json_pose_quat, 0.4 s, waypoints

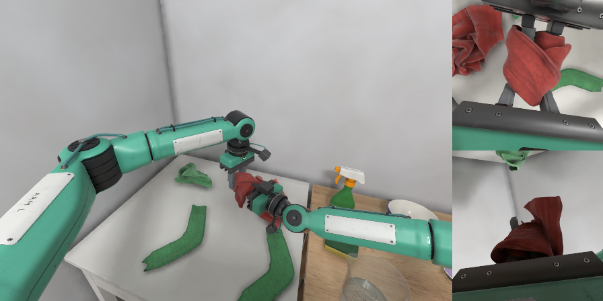R 691 83 969, 58 81 1, -81 58 -3, 10. L 701 102 955, 0 1 -100, -82 57 1, 35. Base. Head 12 30. Camera 145 19 1406, 84 18 -50, 21 -98 0
{"right": {"position": [0.691, 0.083, 0.969], "rotation": [0.635, -0.331, 0.623, 0.315], "gripper": 0.010}, "left": {"position": [0.701, 0.102, 0.955], "rotation": [0.003, -0.463, 0.886, 0.004], "gripper": 0.035}, "base": [0.000, 0.000, 0.000], "head": [0.210, 0.523]}

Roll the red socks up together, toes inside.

{"right": {"position": [0.689, 0.081, 0.969], "gripper": 0.015}, "left": {"rotation": [0.002, -0.462, 0.887, 0.005], "gripper": 0.033}, "head": [0.210, 0.525]}
